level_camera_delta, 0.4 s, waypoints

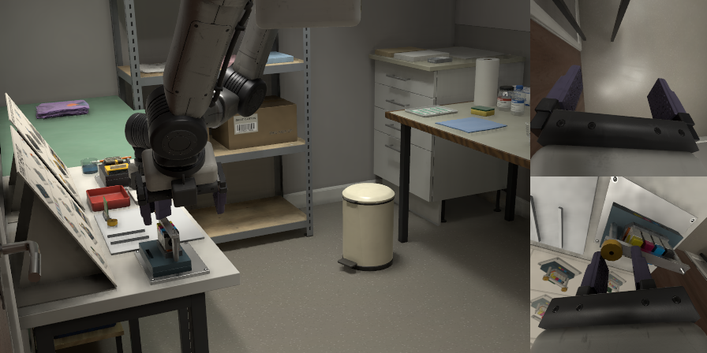R -252 491 1357, 0 100 0, 81 0 -58, 35. L -131 327 924, -8 83 55, 97 -5 22, 94. Base. Camera 601, -1 30 95, 100 4 0

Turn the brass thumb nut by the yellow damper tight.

R507500531500500500499 L500500500 B500500500
